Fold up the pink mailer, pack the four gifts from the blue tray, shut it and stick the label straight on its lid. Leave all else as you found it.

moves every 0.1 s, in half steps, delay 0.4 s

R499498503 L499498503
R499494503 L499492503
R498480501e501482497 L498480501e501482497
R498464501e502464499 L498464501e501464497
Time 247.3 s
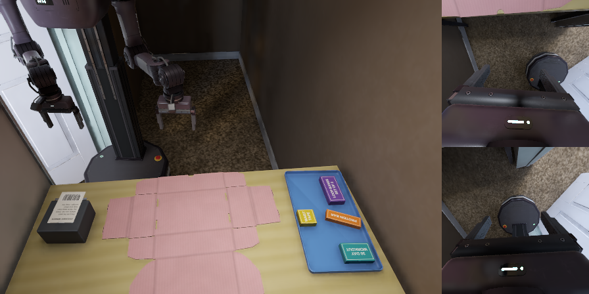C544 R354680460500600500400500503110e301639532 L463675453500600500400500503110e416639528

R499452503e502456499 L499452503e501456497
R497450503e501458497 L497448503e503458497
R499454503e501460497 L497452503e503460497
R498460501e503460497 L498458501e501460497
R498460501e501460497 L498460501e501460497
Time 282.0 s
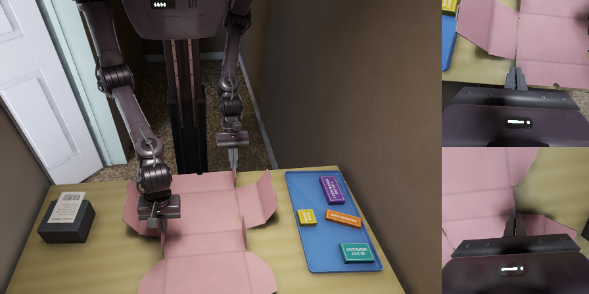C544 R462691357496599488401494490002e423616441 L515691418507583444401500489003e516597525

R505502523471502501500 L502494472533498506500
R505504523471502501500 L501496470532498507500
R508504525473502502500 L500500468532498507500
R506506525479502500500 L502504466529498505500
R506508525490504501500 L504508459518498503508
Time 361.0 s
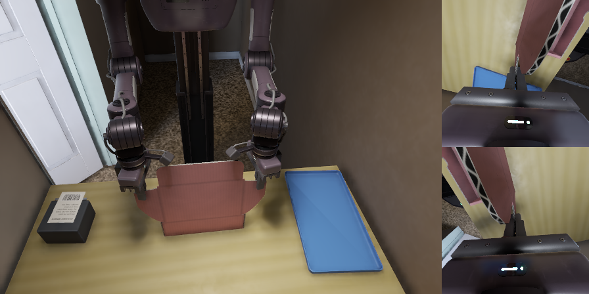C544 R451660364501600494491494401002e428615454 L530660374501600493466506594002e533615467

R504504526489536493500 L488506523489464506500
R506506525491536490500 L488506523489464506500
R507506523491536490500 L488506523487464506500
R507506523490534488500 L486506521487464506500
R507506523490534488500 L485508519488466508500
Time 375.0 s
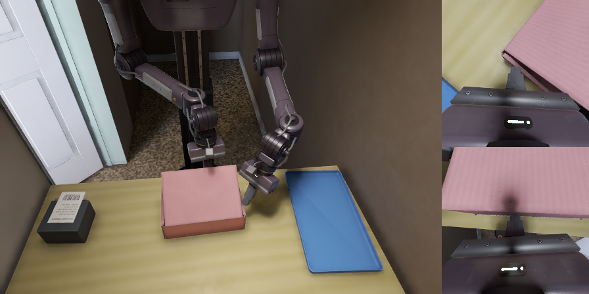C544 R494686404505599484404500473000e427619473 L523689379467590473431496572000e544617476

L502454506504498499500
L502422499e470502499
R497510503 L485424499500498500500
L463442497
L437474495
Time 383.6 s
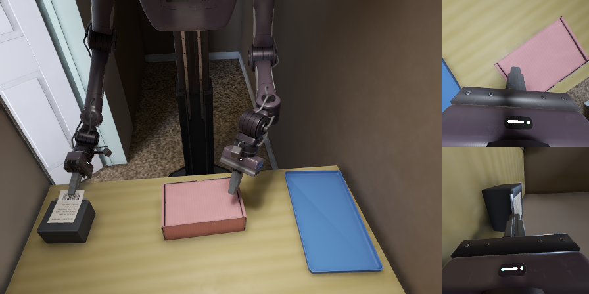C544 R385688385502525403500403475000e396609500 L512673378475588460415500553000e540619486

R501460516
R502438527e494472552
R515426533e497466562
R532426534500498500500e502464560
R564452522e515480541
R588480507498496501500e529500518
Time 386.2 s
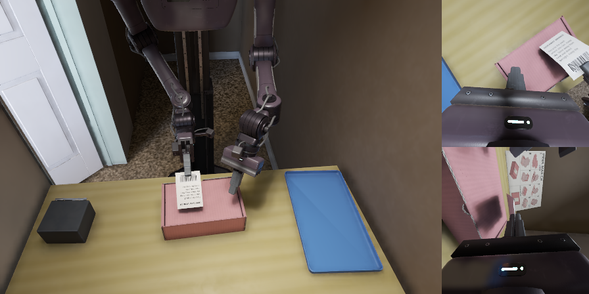C544 R480671391513521403503402480000e431612507 L512673378475588460415499553000e540619486

hold
hold
hold
R496498501 L496498501
hold
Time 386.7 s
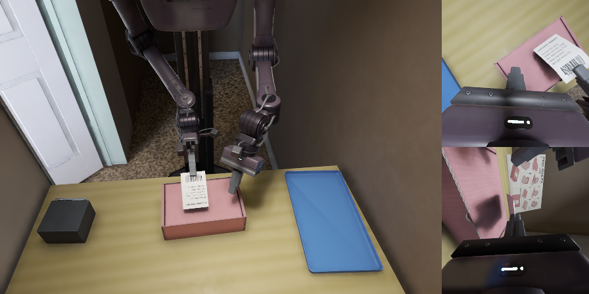C544 R483671391514521403503402479000e431612505 L512673378475588460415500553000e540619486

hold
L499498503
hold
R498502501 L490502501
R498506501 L473506496
R499514503 L448512487
R499524503 L422520481
R498530501e498510475 L407526477
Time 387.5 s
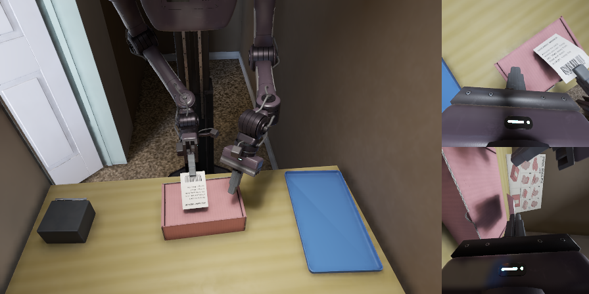C544 R482671391514521403503402479000e431612505 L512673378475588460415500553000e540619486

R498532501e495512470 L402528477
R498532501e505508475 L423534483
R499532503 L460544494
R501526504 L490542501
R501518504 L501524504
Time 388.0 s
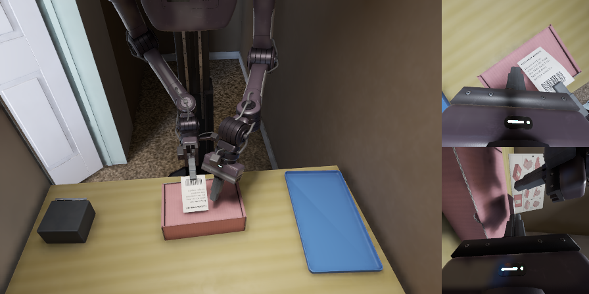C544 R482675391514521403503402479000e431614502 L498677375475588460415499553000e538618480

R501510504500498500514 L501510504
hold
R502500499 L501512504
hold
hold
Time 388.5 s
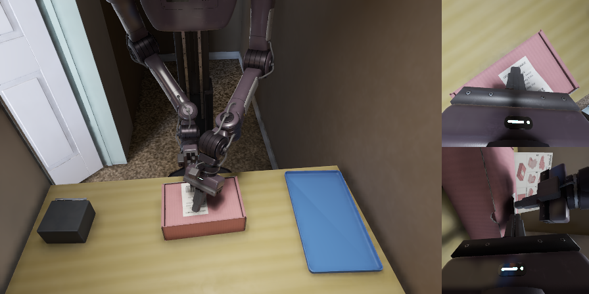C544 R482684391514521403503402480000e433615497 L485687371475588460415500553000e535617473

hold
hold
hold
R499492515
R493486532
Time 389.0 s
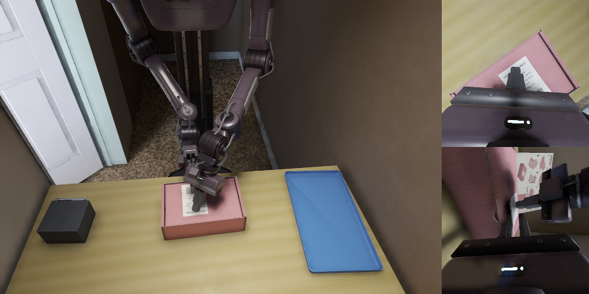C544 R482685391514521403503402480014e433615496 L485687371475588459415500553000e535617473

R472488549
R450490554
R426492530
R412492501 L502510506
R426494492 L501498508
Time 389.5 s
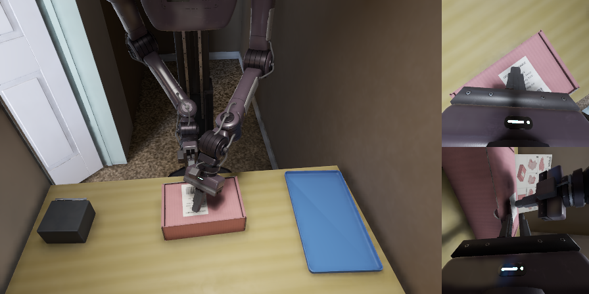C544 R481683395515521403503402479014e432614500 L485687371475588459415500553000e535617473

R454496494 L500486515
R479496498 L496480539
L492486561
R500498506 L495506550
L498520521
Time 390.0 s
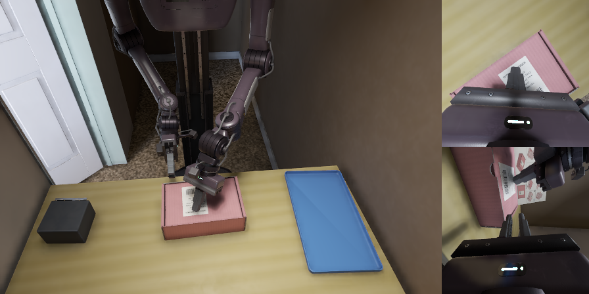C544 R462681400515521403503402479014e417611508 L484687372475588460415500553000e535617473

L499522504
L497516499
L499512503
hold
hold
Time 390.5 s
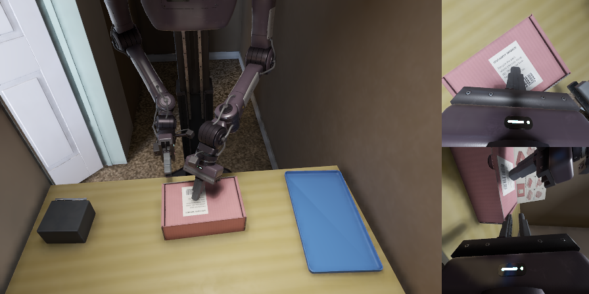C544 R461681401515521403504402480014e415611509 L484687382475588460415500553000e537618482

L499510504
L500496506
L499484511
L495478535
L490488560
L492506549
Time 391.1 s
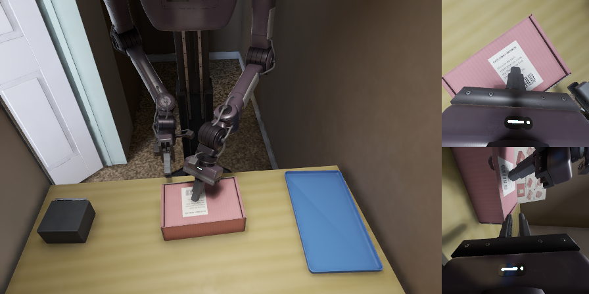C544 R461681400515521403503402480014e416611508 L483687381475588460415500553000e537618481

L497520522
L501524504
L500518500
L501512502
hold
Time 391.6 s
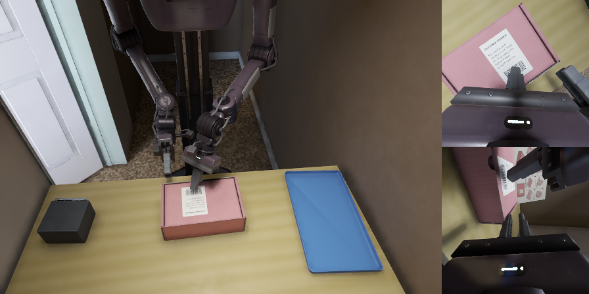C544 R461681400515521403503402480014e416611509 L482686391475588460415500553000e540619489

hold
hold
hold
R502500499
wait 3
R487488500500500500530 L501496504
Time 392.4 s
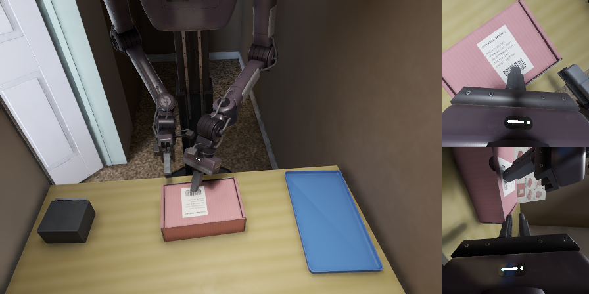C544 R461681400515521403504402480014e416611508 L482688390475588459415500553000e540619488

R470476499 L506474506501500497540
R449462497 L525446513500500500540
R436452497 L548432525500500500540
R446458501 L567436533500500500540
R465470501 L577446538500500500532
R483486499 L582450539
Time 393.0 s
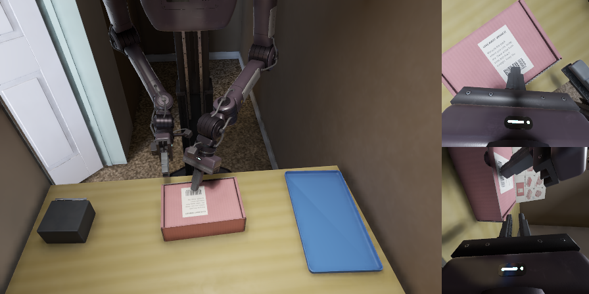C544 R459679400515521403504402479014e413610510 L482687391475588460415500553000e541619489

L578452534
L561464527
R501498502 L540478519
L518488511
hold
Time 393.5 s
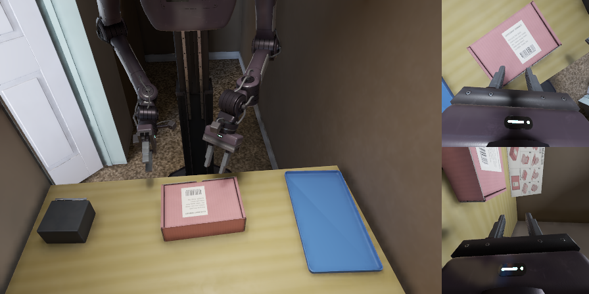C544 R446670399515521403503402479044e402605514 L501669399475588460415500553044e544616505

hold
L500500500
hold
hold
hold
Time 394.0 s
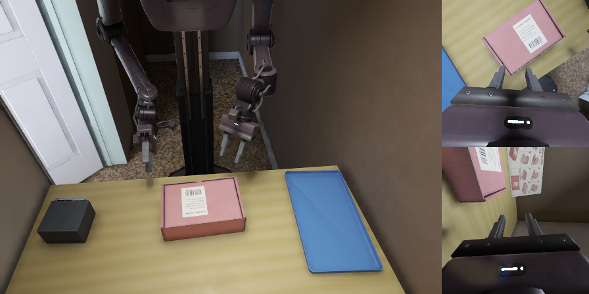C544 R446670399515521403503402479044e402605514 L510663403475588460415500553044e539615511

hold
hold
hold
hold
hold
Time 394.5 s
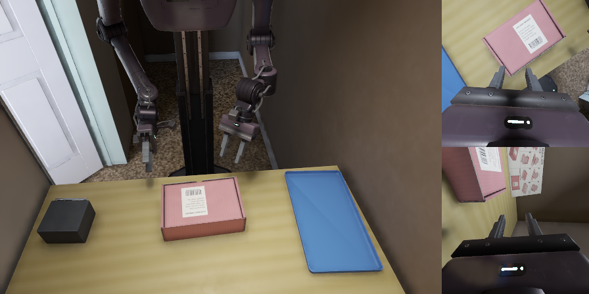C544 R446670399515521403504402479044e402605514 L510663403475588460415500553044e539615511

hold
hold
hold
hold
hold
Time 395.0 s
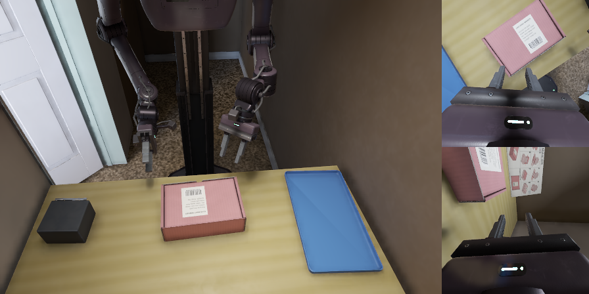C544 R446670399515521403504402479044e402605514 L510663403475588460415500553044e539615511

done
